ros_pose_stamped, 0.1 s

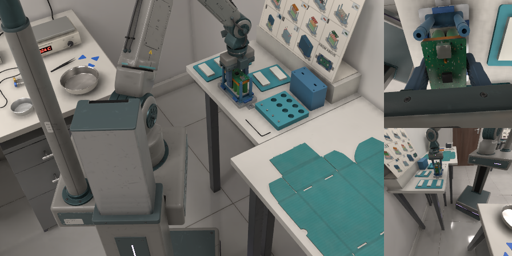R 441 -295 860, -1 0 -100, 50 -86 0, 52. Base. Camera -835 -232 1899, 71 6 -70, 2 -100 -6
pose: {position: {x: 0.4406, y: -0.2946, z: 0.8600}, orientation: {x: 0.965, y: 0.261, z: -0.005, w: 0.001}}
gripper: {position: 0.0516}
base: {forward: 0.0000, left: 0.0000, turn_left: 0.000}

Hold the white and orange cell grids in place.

pose: {position: {x: 0.4409, y: -0.2946, z: 0.8473}, orientation: {x: 0.965, y: 0.261, z: -0.004, w: 0.001}}
